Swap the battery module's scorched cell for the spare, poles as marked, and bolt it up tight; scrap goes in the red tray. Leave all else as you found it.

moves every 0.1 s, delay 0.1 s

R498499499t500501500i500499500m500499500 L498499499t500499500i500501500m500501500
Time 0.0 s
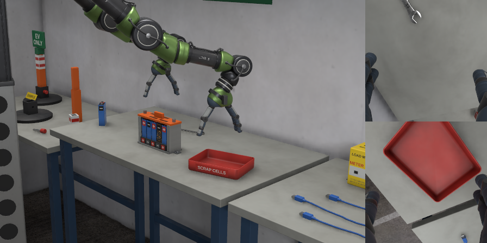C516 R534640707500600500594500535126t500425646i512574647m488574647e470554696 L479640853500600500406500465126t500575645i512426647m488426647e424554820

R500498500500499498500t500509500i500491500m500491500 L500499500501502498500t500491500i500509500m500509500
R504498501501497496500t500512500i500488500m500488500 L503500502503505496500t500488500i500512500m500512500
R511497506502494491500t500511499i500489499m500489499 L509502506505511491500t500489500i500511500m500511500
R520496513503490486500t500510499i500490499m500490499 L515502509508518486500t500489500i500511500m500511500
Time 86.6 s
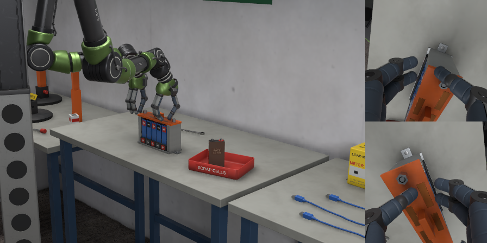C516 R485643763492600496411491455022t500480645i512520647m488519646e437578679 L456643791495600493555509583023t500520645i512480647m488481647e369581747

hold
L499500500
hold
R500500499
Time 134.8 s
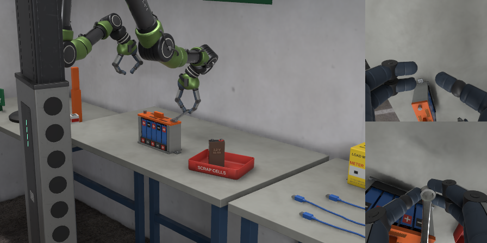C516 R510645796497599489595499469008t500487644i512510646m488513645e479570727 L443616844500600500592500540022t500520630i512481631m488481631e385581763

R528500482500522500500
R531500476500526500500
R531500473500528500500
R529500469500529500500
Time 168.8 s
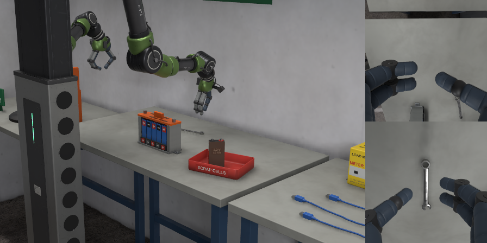C516 R525646820485598509452501412037t500473645i512527647m488526646e467582735 L411616871500600500580500559022t500520630i512481631m488481631e373581780

R500470499
R500480500
R499489500
hold
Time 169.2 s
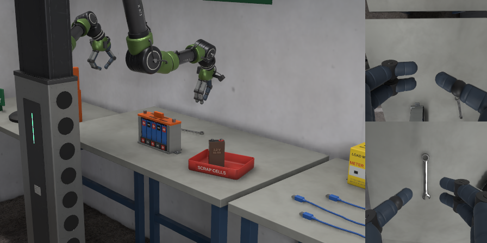C516 R525637820485598509452501412037t500473645i512527647m488526646e467582735 L411616871500600500580500559022t500520630i512481631m488481631e373581780

hold
hold
hold
hold
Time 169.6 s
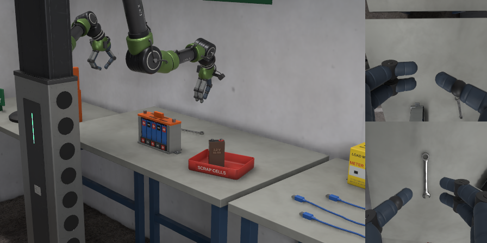C516 R525637820485598509452501412037t500473645i512527647m488526646e467582735 L411616871500600500580500559022t500520630i512481631m488481631e373581780

hold
hold
hold
hold
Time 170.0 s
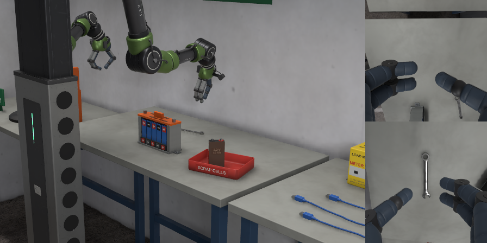C516 R525637820485598509452501412037t500473645i512527647m488526646e467582735 L411616871500600500580500559022t500520630i512481631m488481631e373581780

done
